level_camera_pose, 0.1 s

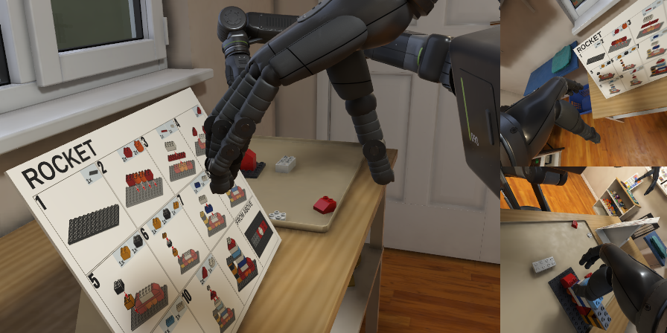R -5 266 1157, 0 100 0, 25 0 -97, 43, tips 15 18 124, 24 76 125, 6 76 125, -10 41 64, -22 39 57. L 37 127 364, 0 100 0, 100 0 -10, 96, tips 15 12 123, 21 -106 124, 4 -106 125, -13 -107 122, -28 -104 102. Base. Camera 406, -1 32 95, 100 3 0
R499566539500600500525500403043t500500500i500500500m500500500r500500500l500500500 L509532341500600500600500490096t500500500i500500500m500500500r500500500l500500500 B500500500

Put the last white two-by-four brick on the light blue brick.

R506570539500600500555500416043r500500502l501500502
